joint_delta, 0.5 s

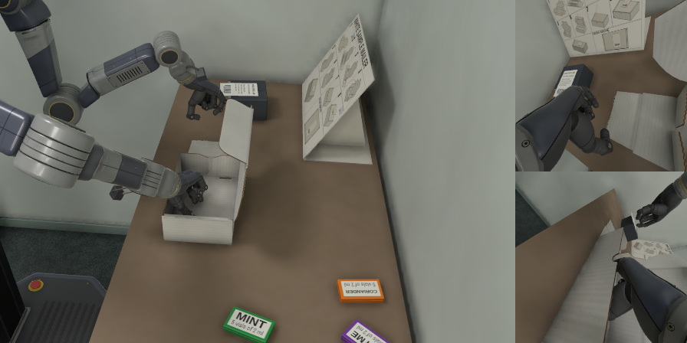R joints 19 79 -134 79 -7 -4 59, 500 3 17, 43 3 -90, 1 100 4, 48, tips 13 17 124, 21 79 124, 6 83 125, -10 41 65, -21 39 58. L joints -12 18 22 98 -19 -87 31, 495 282 96, -3 -15 -99, -72 -69 13, 29, tips 16 -17 107, 16 -77 108, 6 -43 75, -10 -40 66, -21 -39 60. Torso joints 640. Base. Camera 667 -942 895, -2 78 -62, 100 5 4

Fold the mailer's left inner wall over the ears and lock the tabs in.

R489488489478501503500508t502494501i503503501m500500500r500500500l500500500 L477514506373399500712500t500500500i500500500m500500499r500500500l500500500 T499 B500500500
